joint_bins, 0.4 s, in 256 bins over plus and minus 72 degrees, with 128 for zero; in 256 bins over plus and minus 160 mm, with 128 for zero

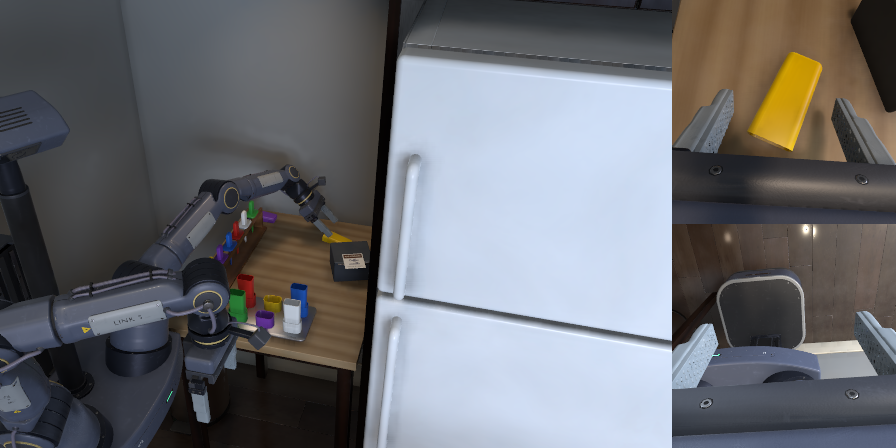R joints -10 14 19 79 -22 97 28, 418 -155 332, 0 0 -100, 0 -100 0, 110. L joints 73 55 7 29 32 66 -83, 408 803 62, 69 1 -73, 1 -100 0, 79. Torso joints 494. Base. Camera 743 -785 1114, -17 82 -54, 98 22 3

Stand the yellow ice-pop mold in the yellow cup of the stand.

128 128 128 128 128 128 128 255 128 130 128 127 128 128 128 182 128 128 128 128
